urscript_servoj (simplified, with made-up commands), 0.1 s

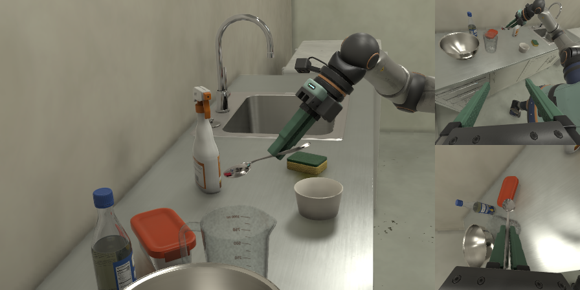R joints -18 81 45 118 -112 84 103, 439 -488 1140, 65 -21 -73, -76 -17 -63, 8. L joints 82 43 -37 121 -67 80 19, 333 42 1248, 8 -79 -61, -92 -29 25, 80. Torso joints 377. Camera 954 246 1499, -44 -83 -36, -87 49 -7
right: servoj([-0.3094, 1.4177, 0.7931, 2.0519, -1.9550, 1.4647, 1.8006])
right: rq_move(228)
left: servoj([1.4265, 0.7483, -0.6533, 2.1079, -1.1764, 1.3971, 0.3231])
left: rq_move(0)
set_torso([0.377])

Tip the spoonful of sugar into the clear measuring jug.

right: servoj([-0.3629, 1.4058, 0.7773, 2.0733, -2.1116, 1.5604, 1.6655])
right: rq_move(255)
